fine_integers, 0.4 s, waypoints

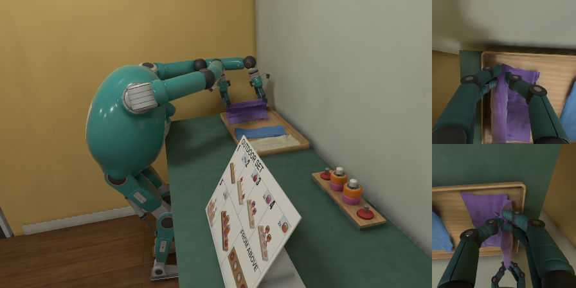R 496 224 99, 20 3 -98, -2 100 2, 0, tips 0 -8 146, 12 3 147, -12 4 147. L 713 226 97, 31 -3 -95, 1 -100 4, 1, tips 0 6 146, 12 -9 148, -12 -14 146. Base. Camera 196 -1453 667, 11 89 -43, 98 -16 -9
49617,22406,9876,-292,29389,383,0,0,-762,14615,1151,338,14662,-1151,404,14698,71304,22626,9682,30664,259,4901,59,0,625,14614,1152,-875,14832,-1151,-1414,14601,0,0,0

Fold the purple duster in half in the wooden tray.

49413,20214,8836,-314,29391,-783,53,0,598,13980,1152,-559,14237,-1152,-554,14248,71233,20346,8677,29977,247,4744,1,0,-610,14057,1151,470,14298,-1151,-744,14343,-13,11,0
